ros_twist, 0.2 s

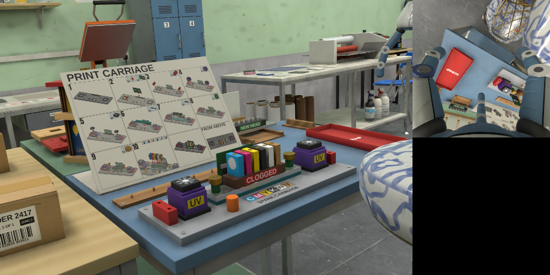R 273 -197 195, 0 0 -100, 0 100 0, 137, tips 0 -77 147, 66 38 147, -66 38 147. Base. Camera -181 703 304, 80 -55 -24, -59 -81 -8

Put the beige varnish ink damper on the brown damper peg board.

twist: {linear: {x: 0.073, y: 0.202, z: 0.008}, angular: {x: 0.00, y: 0.00, z: 0.00}}
gripper: {position: 0.118}
thumb: {thumb_x: 0.000, thumb_y: 0.025, thumb_z: 0.001}
index: {index_x: -0.028, index_y: -0.013, index_z: 0.002}
middle: {middle_x: 0.028, middle_y: -0.013, middle_z: 0.002}
cmd_vel: {linear: {x: 0.000, y: 0.000}, angular: {z: 0.00}}
